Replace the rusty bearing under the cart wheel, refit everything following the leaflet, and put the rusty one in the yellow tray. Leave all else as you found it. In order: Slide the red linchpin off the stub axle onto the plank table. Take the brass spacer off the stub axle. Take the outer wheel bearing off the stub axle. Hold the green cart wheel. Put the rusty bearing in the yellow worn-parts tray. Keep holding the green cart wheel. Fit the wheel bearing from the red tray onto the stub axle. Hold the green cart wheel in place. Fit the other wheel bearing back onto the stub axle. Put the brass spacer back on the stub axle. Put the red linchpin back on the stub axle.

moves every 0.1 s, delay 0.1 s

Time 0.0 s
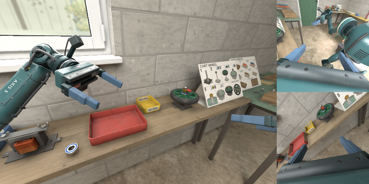C526 R585558318470551581592538510110e617594237 L480533318587540472468503405110e395560290 E496526

hold
R500498500 L500498500
R500492500e500492500 L500492500e500492500
R500485500e499484499 L500485500e500484500
R500478500e500478500 L500478500e500478500
R500474500e503474503 L500474500e501476501
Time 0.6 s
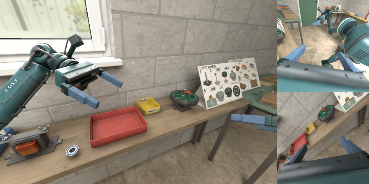C526 R585557318470551581592538510110e617595237 L480533318587540471468503405110e395561291 E496526

R500474500e503474503 L500474500e501476501
R500478500e501478501 L500478500e500478500
R500480500e500480500 L500480500e500480500
R500479500e500480500 L500479500e500480500
R500478500e500479500 L500479500e500479500
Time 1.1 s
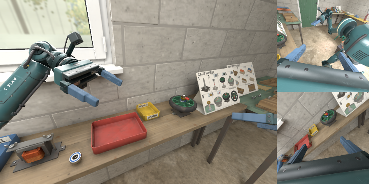C526 R585556318470551581592538510110e618594238 L480531318587540471468503405110e396560291 E496526

R500479500e500479500 L500479500e500479500
R500481500e499481499 L500481500e500480500
R500482500e497482498 L500482500e499481499
R500488500e495487496 L500488500e498485498
R500495500e497494497 L500494500
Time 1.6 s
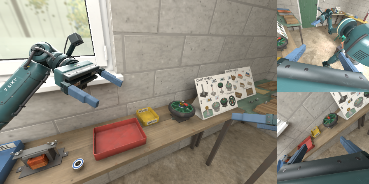C526 R585557318470551581592538510110e617594238 L480532318587540472468503405110e395561291 E496526

Re499498499 L500499500
hold
R500499500
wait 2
B500499500
B501496501
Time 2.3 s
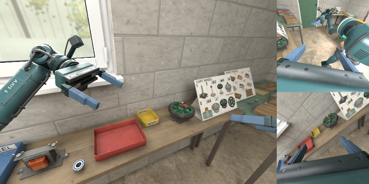C526 R585558318470551581592538510110e616594237 L480533318587540472468503405110e395560290 E496526

B501494502
B502491503
B503488504
B503486505
B503484505
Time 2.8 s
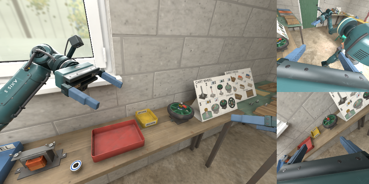C526 R585558318470551581592538510110e616594237 L480533318587540472468503405110e395560290 E496526

B504481506
B505478507
B505476508
B506474508
B506473509
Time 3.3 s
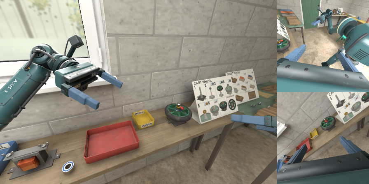C526 R585558318470551581592538510110e615594236 L480533318587540472468503405110e394560290 E496526

B506471510
B507469510
B507467510
B507466511
B508464512
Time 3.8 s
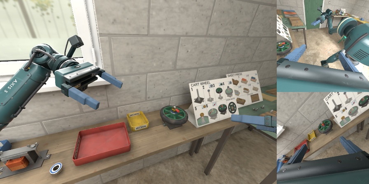C526 R585558318470551581592538510110e615594236 L480533318587540472468503405110e394560290 E496526

B509463512
B508462512
B508461512
B509461513
B509460513
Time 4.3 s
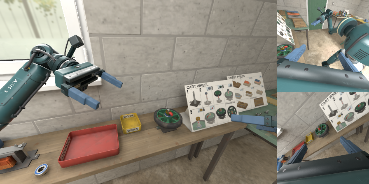C526 R585558318470551581592538510110e615594236 L480533318587540472468503405110e393560291 E496526

B509460513
B509460513
B509459513
B509459513
B509460513
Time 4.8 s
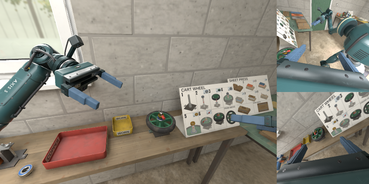C526 R585558318470551581592538510110e615594236 L480533318587540472468503405110e393560290 E496526

B509460513
B509461513
B508462512
B508463512
B508464512
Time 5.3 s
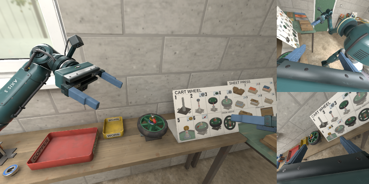C526 R585558318470551581592538510110e615594236 L480533318587540472468503405110e393560290 E496526

B508465512
B507467511
B507468510
B507470509
B506472509
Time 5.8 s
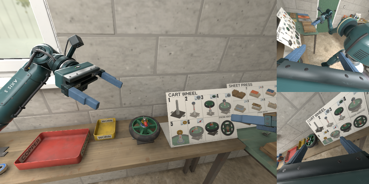C526 R585558318470551581592538510110e615594236 L480533318587540472468503405110e394560290 E496526

B505474509
B505476508
B505478507
B505480506
B504482506
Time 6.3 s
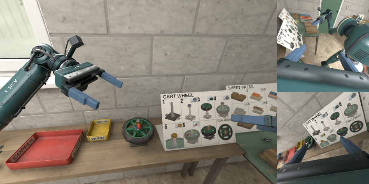C526 R585558318470551581592538510110e615594236 L480533318587540472468503405110e394560290 E496526

B503485505
B502488504
B502490503
B502492502
B501495501
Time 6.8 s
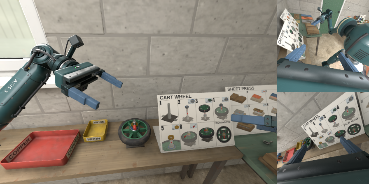C526 R585558318470551581592538510110e616594237 L480533318587540472468503405110e395560290 E496526

hold
hold
hold
hold
hold
hold
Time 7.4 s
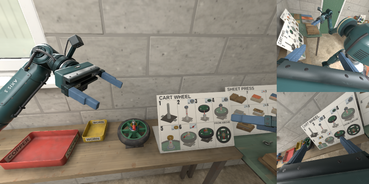C526 R585558318470551581592538510110e617594237 L480533318587540471468503405110e395560290 E496526

E501501
E516515
E541538
E564559
E570564
E553548
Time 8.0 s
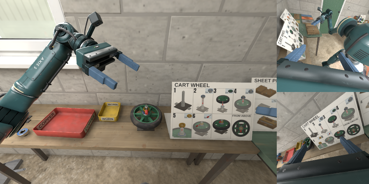C535 R599554303485551585592538494110e616591218 L496530321581540457452503413110e407557309 E506536

hold
hold
hold
hold
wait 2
L503506502499497504460
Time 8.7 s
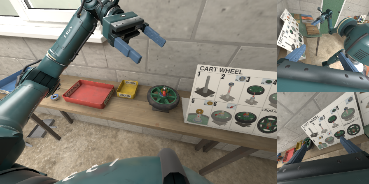C543 R608552289497551586590538481110e613589202 L509528322574540446440503420110e419554322 E514543

L506513505498495509460
L508516507497492512460
L508516507497490514460
L507516507497488515460
L507516507497488515460
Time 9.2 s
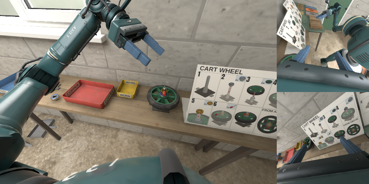C543 R608552289497551586590538481110e613589202 L512534324572550452449491414080e420552323 E514543

L507516507497487515465
L507516507497487515500
L507516507497486514500
L507516507497486513500
L507516507498486513500
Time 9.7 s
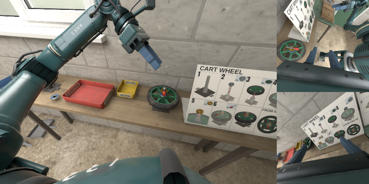C543 R608552289497551586590538481110e613589202 L516542328566567465476475406036e421546324 E514543

L507515507498485513500
L507515507498485512500
L506515507499484511500
L506515507499484511500
L507516507499483511500
